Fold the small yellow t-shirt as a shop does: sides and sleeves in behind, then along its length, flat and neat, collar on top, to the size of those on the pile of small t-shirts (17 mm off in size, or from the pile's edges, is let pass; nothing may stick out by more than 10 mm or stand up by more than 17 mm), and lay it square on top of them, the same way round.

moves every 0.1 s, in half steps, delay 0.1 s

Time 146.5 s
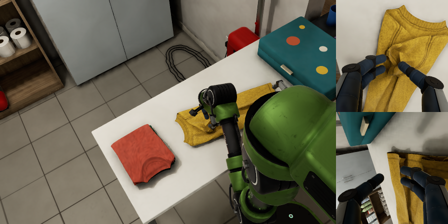C554 R576768452475557578514582444030t500476645i512524647m488523647e662727352 L509765423500600500451500587022t500520645i512481647m488481647e533735327

E374500
E373500
E388500
E418500
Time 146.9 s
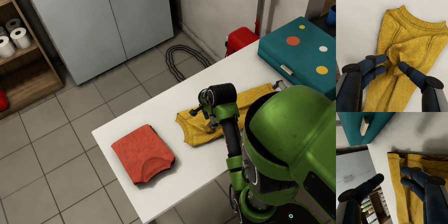C554 R577768452475557578514582444030t500476645i512524647m488523647e662727352 L509765423500600500451500587022t500520645i512481647m488481647e533735327

hold
hold
hold
hold
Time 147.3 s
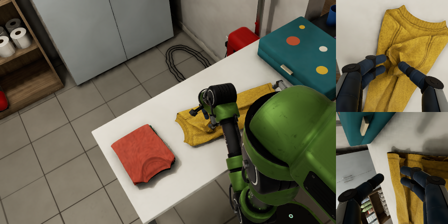C554 R577768452475557578514582444030t500476645i512524647m488523647e662727352 L509765423500600500451500587022t500520645i512481647m488481647e533735327

hold
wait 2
R501494498500500504500 L502514501
R503490499498502510500 L504528502500498500500
R506482500495506517500 L505536504500496500500
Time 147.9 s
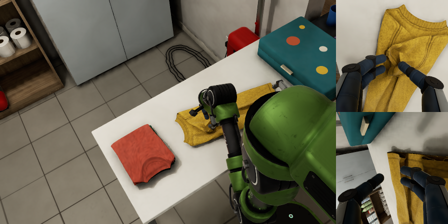C554 R576768452475557578513582444030t500476645i512524647m488523647e662727352 L509766423500600500451500587022t500520645i512481647m488481647e533735327

R507478503493508523500 L506536507500494500500
R509470504492510531500 L507532509500492500500
R512468503489512537500 L507530509500492500500
R512466503490514541500 L507526509
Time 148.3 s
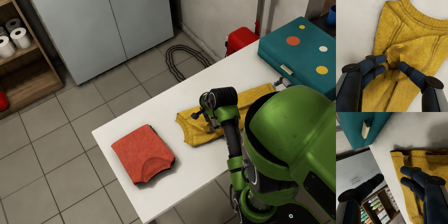C554 R578764453470556577498580440030t500476645i512524647m488523647e662727351 L510772425500600499447501585022t500520645i512481647m488481647e533735327

R512466503490514541500 L506524507502494501500
R512466503490514541500 L503520503
R512468503490514541500 L502516501
R512470503490514539500 L500514500
